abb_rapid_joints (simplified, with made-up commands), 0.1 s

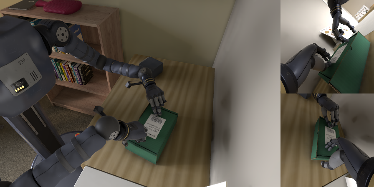R joints 64 17 -72 89 65 -63 3, 525 71 870, -3 -2 -100, 43 90 -3, 50, tips 15 14 124, 24 81 125, 6 77 125, -10 40 66, -22 39 60. L joints 6 37 -3 97 108 -43 -80, 561 237 874, 58 -46 -68, -36 60 -71, 5, tips 15 -38 124, 24 -58 125, 6 -58 125, -10 -40 66, -22 -40 59. Torso joints 661. Base. Camera 718 -240 1505, -32 63 -71, 89 45 -1
T_ROB_R: MoveAbsJ [64.5,16.7,-72.2,89.3,64.6,-63.5,2.9], v10, fine, tool0;
T_ROB_R: g_MoveTo 50.4;
T_ROB_R: Set_thumb [15.1,13.6,124.2];
T_ROB_R: Set_index [24.2,80.5,124.9];
T_ROB_R: Set_middle [6.0,77.5,124.9];
T_ROB_R: Set_ring [-9.6,40.3,66.1];
T_ROB_R: Set_little [-21.6,39.2,59.8];
T_ROB_L: MoveAbsJ [5.6,36.8,-3.0,96.8,107.7,-43.2,-79.8], v10, fine, tool0;
T_ROB_L: g_MoveTo 5.3;
T_ROB_L: Set_thumb [15.2,-37.8,123.5];
T_ROB_L: Set_index [23.7,-58.2,125.0];
T_ROB_L: Set_middle [6.2,-58.2,125.4];
T_ROB_L: Set_ring [-9.8,-40.2,66.0];
T_ROB_L: Set_little [-21.5,-39.5,59.4];
Set_torso [660.8];
Set_base [0.0,0.0,0.0];

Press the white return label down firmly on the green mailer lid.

T_ROB_R: MoveAbsJ [65.3,16.1,-72.1,88.8,65.3,-65.0,3.2], v40, fine, tool0;
T_ROB_R: g_MoveTo 49.2;
T_ROB_R: Set_thumb [15.3,13.7,124.2];
T_ROB_R: Set_index [24.2,80.6,124.9];
T_ROB_R: Set_middle [5.3,75.6,125.1];
T_ROB_R: Set_ring [-9.6,40.3,66.2];
T_ROB_R: Set_little [-21.4,39.2,59.9];
T_ROB_L: MoveAbsJ [5.9,37.9,-2.9,97.0,107.4,-43.6,-78.4], v50, fine, tool0;
T_ROB_L: g_MoveTo 32.9;
T_ROB_L: Set_thumb [15.1,-10.0,127.3];
T_ROB_L: Set_index [23.8,-58.4,125.1];
T_ROB_L: Set_middle [6.1,-57.8,125.1];
T_ROB_L: Set_ring [-9.8,-40.1,65.8];
T_ROB_L: Set_little [-21.3,-39.5,59.5];
